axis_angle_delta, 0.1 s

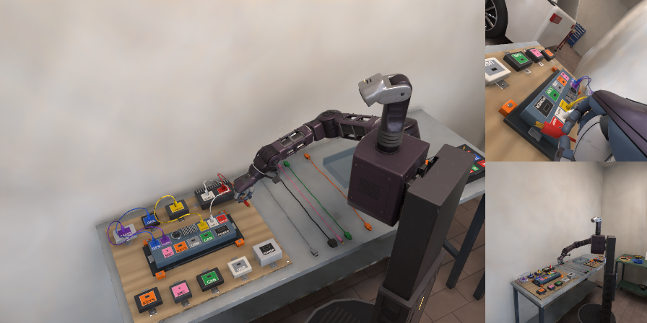R 488 135 129, 6 12 -99, 41 90 14, 0, tips 13 30 91, 16 43 92, 6 38 53, -8 36 46, -18 35 42. Base. Camera -308 954 1311, 52 -55 -65, -75 -65 -6

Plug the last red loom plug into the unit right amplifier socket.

position: 0.7 0.8 1.6; rotation: -0.28 -0.94 0.19 10.5; thumb: 0.3 0.6 -0.3; index: 0.1 -0.5 -0.3; middle: 0.0 0.0 0.0; ring: 0.0 0.0 0.0; little: 0.0 0.0 0.0
